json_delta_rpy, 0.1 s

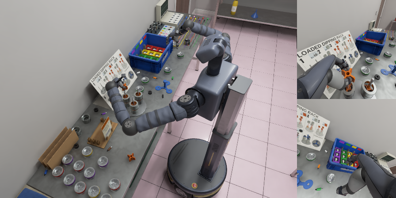R 520 -330 312, 1 10 -100, 99 -10 0, 80, tips 15 -1 125, 23 94 126, 6 94 125, -10 40 66, -22 39 60. L 604 176 220, -17 -53 -83, -92 40 -6, 17, tips 15 -32 124, 23 -64 125, 6 -65 125, -10 -43 55, -22 -42 51. Base. Camera -246 944 1305, 43 -52 -74, -80 -60 -4

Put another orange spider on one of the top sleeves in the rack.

{"right": {"grip": 0.84}, "left": {"position": {"x": 0.2, "y": 0.3, "z": -1.0}, "rotation": {"roll": -0.4, "pitch": 0.4, "yaw": 0.6}, "grip": 0.02}}
